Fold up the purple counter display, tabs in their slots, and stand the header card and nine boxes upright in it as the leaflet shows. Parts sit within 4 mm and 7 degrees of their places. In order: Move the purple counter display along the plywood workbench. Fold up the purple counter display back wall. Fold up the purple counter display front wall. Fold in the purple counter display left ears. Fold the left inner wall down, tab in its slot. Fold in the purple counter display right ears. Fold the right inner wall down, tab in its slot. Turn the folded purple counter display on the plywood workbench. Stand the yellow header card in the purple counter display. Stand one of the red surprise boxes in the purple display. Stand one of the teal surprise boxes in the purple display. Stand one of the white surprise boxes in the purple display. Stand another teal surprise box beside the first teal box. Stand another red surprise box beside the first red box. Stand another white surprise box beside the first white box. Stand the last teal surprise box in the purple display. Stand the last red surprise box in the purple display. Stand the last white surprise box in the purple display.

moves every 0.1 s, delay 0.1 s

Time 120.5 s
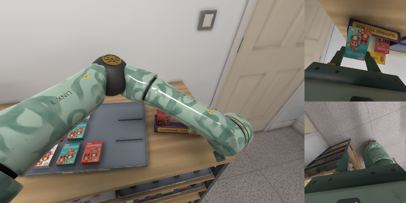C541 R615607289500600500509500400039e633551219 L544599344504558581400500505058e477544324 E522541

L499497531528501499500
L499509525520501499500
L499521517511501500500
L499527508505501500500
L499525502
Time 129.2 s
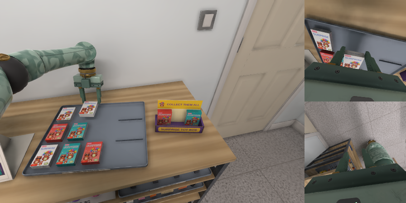C541 R615607289500600500509500400039e633551219 L434612377492596473600509502058e414543325 E522541

L561484472517506502500
L561484473523505502500
L561484475527504503500
L562484476529503505500
L562484477530503505500
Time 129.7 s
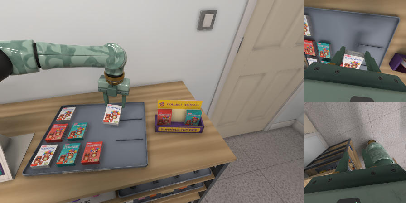C541 R615607289500600500509500400039e633551219 L465603363483598508598517496058e412534324 E522541

L563485478529504504500
L565486478527505502500
L567488480524506496500
L567490483521506491500
L564493486517506487500e550504498
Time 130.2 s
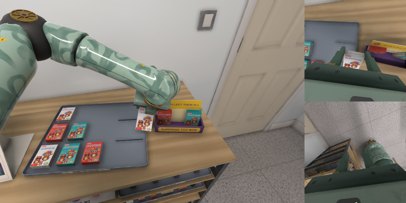C541 R615607289500600500509500400039e633551219 L499596352482580557597522499058e442524329 E522541

L558496489512506486500
L546498493508504488500
L533499495505503490500
L518499498503502494500
L505500500
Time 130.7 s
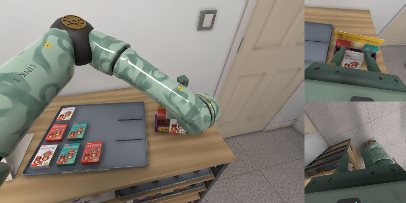C541 R615607289500600500509500400039e633551219 L527594346503568574600502493058e462526328 E522541

hold
hold
hold
hold
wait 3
L499498509511499499500
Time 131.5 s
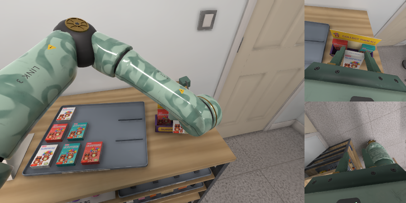C541 R615607289500600500509500400039e633551219 L529594346505567574600500493058e463527328 E522541

L500497519522498499500
L501495521528499499500e515521499
L501496521528499499500e504546504
L500505520521499498500e495555505
L499515519514499499500e493549502
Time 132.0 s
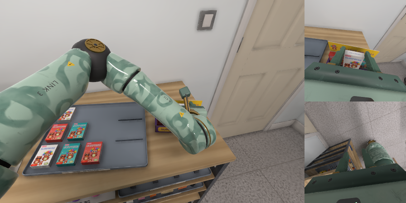C541 R615607289500600500509500400039e633551219 L529593356505534594600501495058e467536328 E522541

L499521511e494539499
L499523504e495531498
L499518504e496521498
L500511507e497512499
L500507506e497509499
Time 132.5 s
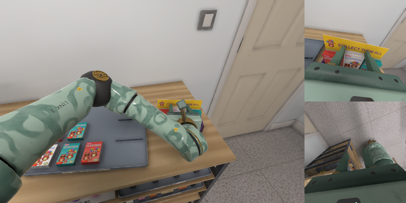C541 R615607289500600500509500400039e633551219 L529602361504526596600500496058e465556327 E522541

L499506502e497509499
Le498505499
hold
hold
hold
L500499500500500500510
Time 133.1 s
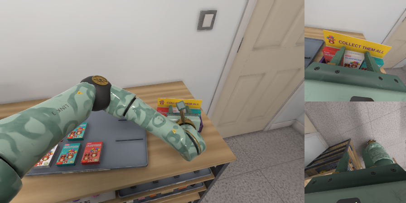C541 R615607289500600500509500400039e633551219 L529605362504526596600500495058e463559327 E522541

L500499500500500500505
hold
hold
L499495494e496506500
L499487486e491516498
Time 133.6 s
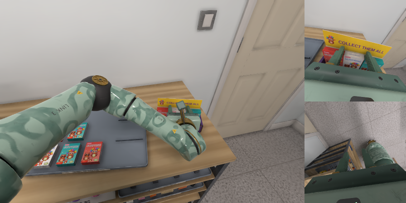C541 R615607289500600500509500400039e633551219 L529604362504526596600500495063e463559327 E522541

L491484480497500500500e481523498
L478484479492500500500e469524498
L462491483485500500504e452525498
L446502491476500500500e438513498
L436511494470500501504e430494499
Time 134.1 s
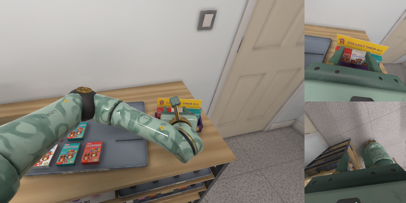C541 R615607289500600500509500400039e633551219 L521598353505539592600500495067e449569326 E522541

L433514492466500502500e427480496
L434514488464500502503e429476489
L435513484463499502500
L434512481462498501504
L435511479462496501500
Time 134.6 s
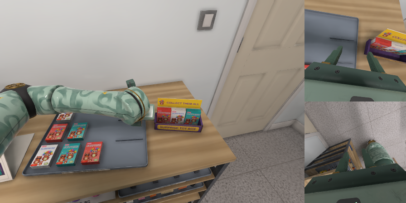C541 R615607289500600500509500400039e633551219 L487605348503584553600500495074e412561322 E522541

L437509476463495500500
L437507474465495499500
L437505473467495499500
L437505473470495499500
L440504476474496499500
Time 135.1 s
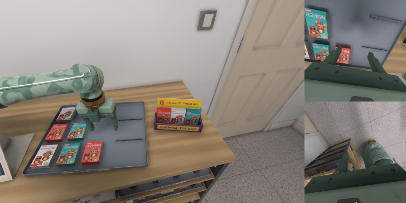C541 R615607289500600500509500400039e633551219 L453610336501600493600499503078e388552306 E522541

L445504480479497499500
L454503486484498500500
L465502491489499500500
L478501495494500501500
L490501497
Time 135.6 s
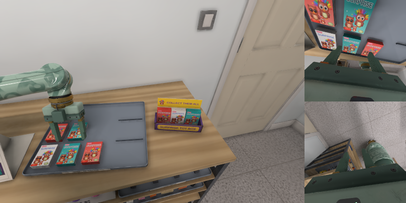C541 R615607289500600500509500400039e633551219 L427612327504592460600499508078e378547295 E522541

hold
hold
hold
L499513498500500500493
L499527497
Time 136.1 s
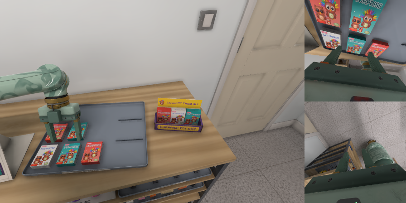C541 R615607289500600500509500400039e633551219 L425613327503591458600500508078e378547294 E522541

L500529497500501500500
L500522499
L500515500
L500509500
hold
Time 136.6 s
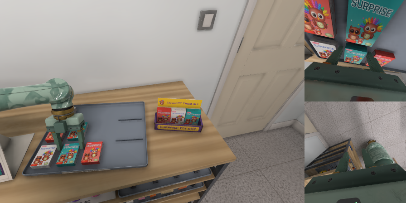C541 R615607289500600500509500400039e633551219 L425625326503591458600500507071e379550296 E522541

L499501499
hold
L500499500500500500484
L500499500
hold
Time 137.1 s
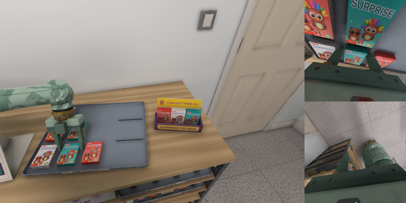C541 R615607289500600500509500400039e633551219 L425625326503591458600500507059e379550296 E522541

hold
hold
L500500500500500500496
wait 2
L500488499
L503476499
L516471500501501501500
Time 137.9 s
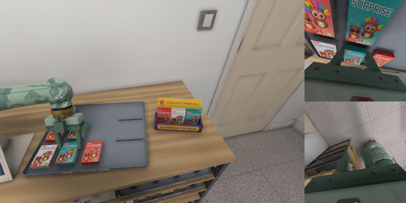C541 R615607289500600500509500400039e633551219 L425622326503591458600500507058e379550296 E522541

L532474502502502503500
L548480504503503504500
L557485505504504504500
L562488505506503502500
L563489506507502501500
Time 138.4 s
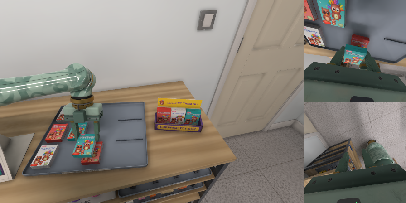C541 R615607289500600500509500400039e633551219 L447611328495593464600506502058e387552305 E522541

L563490506510501499500
L564491508513501498500
L563492509517500499500
L564492511522500501500
L563491512527501502500
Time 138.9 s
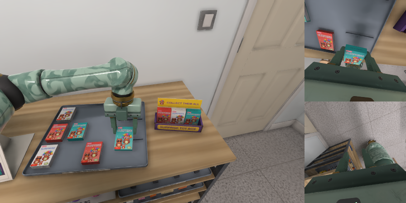C541 R615607289500600500509500400039e633551219 L480606332494599487600506502058e409555322 E522541

L562491513531502503500
L563490515534503503500
L564490515535505502500
L564490514533506500500e567497500
L563490513530506497500e561505493
